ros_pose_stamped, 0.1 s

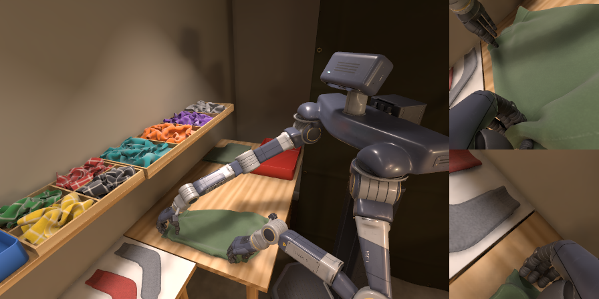R 735 -84 31, 0 0 -100, 96 -29 0, 50, tips 15 14 124, 21 80 125, 4 80 126, -13 80 122, -28 82 109. L 436 86 17, 3 -2 -100, -86 51 -4, 9, tips 17 -45 117, 21 -66 123, 4 -72 123, -13 -77 122, -27 -79 109. Base. Camera 525 676 801, -7 -89 -46, -99 11 -6
right_pose: {position: {x: 0.7351, y: -0.0845, z: 0.0311}, orientation: {x: 0.802, y: 0.597, z: -0.001, w: 0.001}}
right_gripper: {position: 0.0504}
right_thumb: {thumb_x: 0.0147, thumb_y: 0.0142, thumb_z: 0.1245}
right_index: {index_x: 0.0209, index_y: 0.0797, index_z: 0.1251}
right_middle: {middle_x: 0.0038, middle_y: 0.0795, middle_z: 0.1256}
right_ring: {ring_x: -0.0126, ring_y: 0.0801, ring_z: 0.1219}
right_little: {little_x: -0.0277, little_y: 0.0818, little_z: 0.1093}
left_pose: {position: {x: 0.4360, y: 0.0856, z: 0.0166}, orientation: {x: -0.495, y: 0.869, z: -0.014, w: 0.010}}
left_gripper: {position: 0.0087}
left_thumb: {thumb_x: 0.0173, thumb_y: -0.0454, thumb_z: 0.1172}
left_index: {index_x: 0.0205, index_y: -0.0664, index_z: 0.1235}
left_middle: {middle_x: 0.0044, middle_y: -0.0719, middle_z: 0.1231}
left_ring: {ring_x: -0.0125, ring_y: -0.0770, ring_z: 0.1222}
left_little: {little_x: -0.0273, little_y: -0.0787, little_z: 0.1089}
base: {forward: 0.0000, left: 0.0000, turn_left: 0.000}

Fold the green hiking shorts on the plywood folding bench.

right_pose: {position: {x: 0.7355, y: -0.0842, z: 0.0319}, orientation: {x: 0.802, y: 0.597, z: -0.001, w: 0.002}}
right_thumb: {thumb_x: 0.0148, thumb_y: 0.0139, thumb_z: 0.1246}
right_index: {index_x: 0.0209, index_y: 0.0799, index_z: 0.1251}
right_middle: {middle_x: 0.0037, middle_y: 0.0798, middle_z: 0.1250}
right_ring: {ring_x: -0.0124, ring_y: 0.0795, ring_z: 0.1220}
right_little: {little_x: -0.0278, little_y: 0.0815, little_z: 0.1091}
left_pose: {position: {x: 0.4340, y: 0.0880, z: 0.0171}, orientation: {x: -0.495, y: 0.869, z: -0.014, w: 0.010}}
left_gripper: {position: 0.0058}
left_thumb: {thumb_x: 0.0163, thumb_y: -0.0392, thumb_z: 0.1203}
left_index: {index_x: 0.0205, index_y: -0.0594, index_z: 0.1230}
left_middle: {middle_x: 0.0043, middle_y: -0.0662, middle_z: 0.1232}
left_ring: {ring_x: -0.0125, ring_y: -0.0648, ring_z: 0.1212}
left_little: {little_x: -0.0273, little_y: -0.0666, little_z: 0.1089}
base: {forward: 0.0001, left: 0.0001, turn_left: 0.001}
